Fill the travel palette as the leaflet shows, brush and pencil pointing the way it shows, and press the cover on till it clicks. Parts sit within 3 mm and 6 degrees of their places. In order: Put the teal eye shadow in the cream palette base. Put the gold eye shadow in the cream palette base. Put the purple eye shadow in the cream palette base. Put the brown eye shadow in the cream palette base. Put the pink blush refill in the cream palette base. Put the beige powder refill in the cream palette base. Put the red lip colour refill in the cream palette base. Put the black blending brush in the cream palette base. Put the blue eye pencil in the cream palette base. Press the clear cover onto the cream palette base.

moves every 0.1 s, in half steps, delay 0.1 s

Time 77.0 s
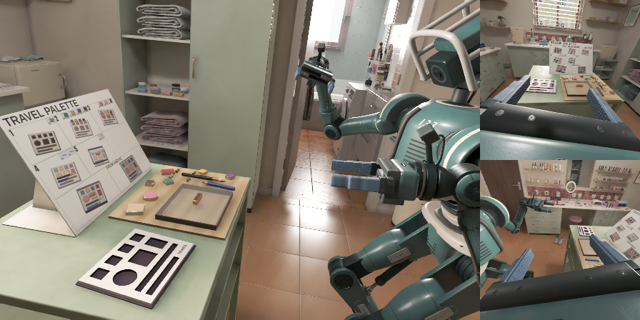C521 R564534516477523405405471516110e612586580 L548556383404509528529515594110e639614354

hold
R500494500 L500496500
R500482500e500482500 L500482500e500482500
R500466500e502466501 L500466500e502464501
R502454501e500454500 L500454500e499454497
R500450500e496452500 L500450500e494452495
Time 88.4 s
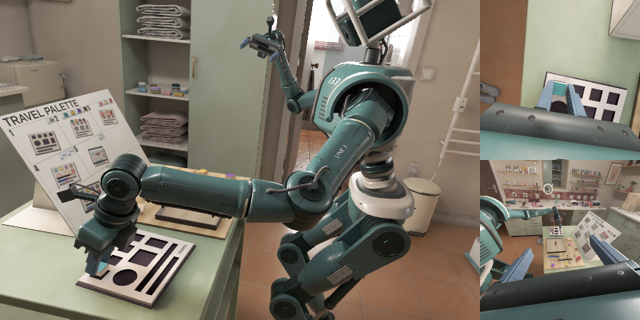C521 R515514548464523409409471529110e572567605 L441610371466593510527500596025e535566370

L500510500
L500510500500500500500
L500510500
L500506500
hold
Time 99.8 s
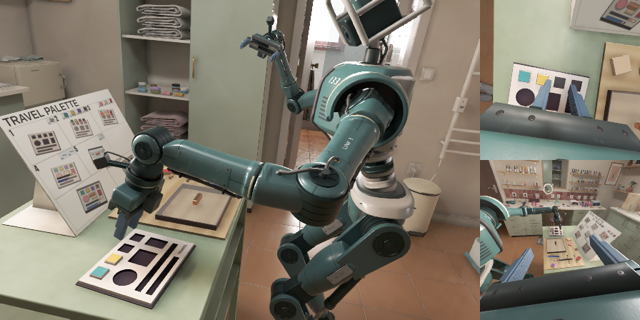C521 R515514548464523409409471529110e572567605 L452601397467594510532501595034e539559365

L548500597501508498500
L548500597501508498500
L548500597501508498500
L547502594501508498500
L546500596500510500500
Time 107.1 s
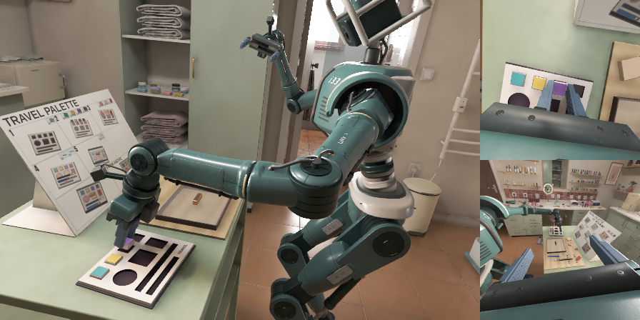C521 R515514548464523409409471529110e572567605 L447609391469595509528500596025e536557366

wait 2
L500502500
L499506502
L501510503
L502512501
L500512500
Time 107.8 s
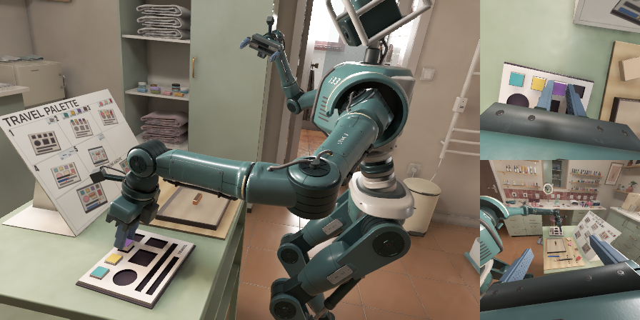C521 R515514548464523409409471529110e572567605 L447611391469595509527500596025e536557366

L500510500
L500508500
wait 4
L501502498
hold
hold
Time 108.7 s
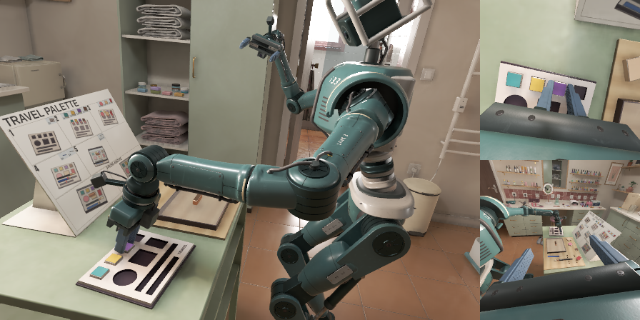C521 R515514548464523409409471529110e572567605 L447612391469595509528500596025e536558366

L501502498500500500510
L501502498500500500509
L500502500
hold
L500492504
L499478513
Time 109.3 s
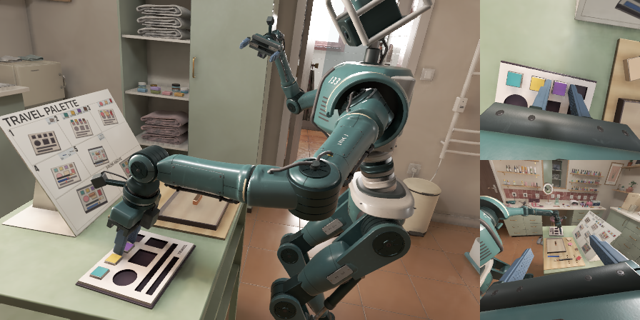C521 R515514548464523409409471529110e572567605 L447611391469595509528500596034e536558366

L496468533500498500500
L492472560500496500500
L490484581501494503500
L489492596501492503500
L489496601500490500500
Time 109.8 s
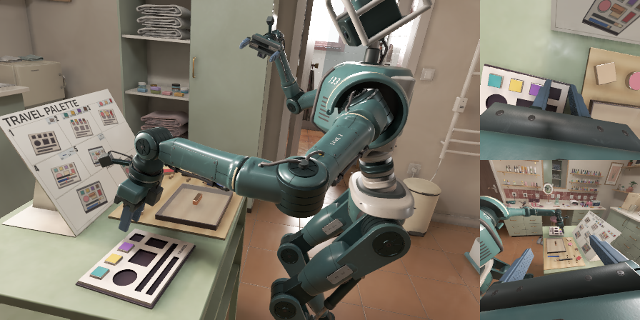C521 R515514548464523409409471529110e572567605 L445606409468594508523500597034e530560371

L489496602499490502500
L489498601499490502500
L490498599502492501500
L489498601502492501500
L489498601499490502500
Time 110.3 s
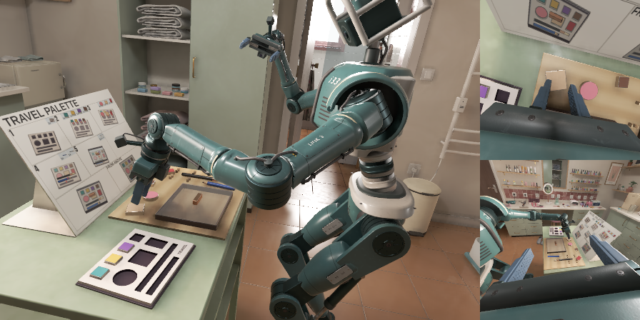C521 R515514548464523409409471529110e572567605 L442606437467594505514499599034e518565387

L489496601499490502500
L489498601499492502500
L489498592499492502500
L492500580501494503500
L493502563502496501500
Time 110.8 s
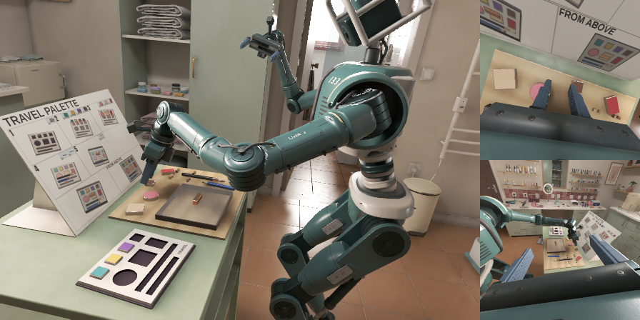C521 R515514548464523409409471529110e572567605 L439605465465594502506500600034e509566407

L496504542500498500500
L498504523
hold
L499500502
hold
hold
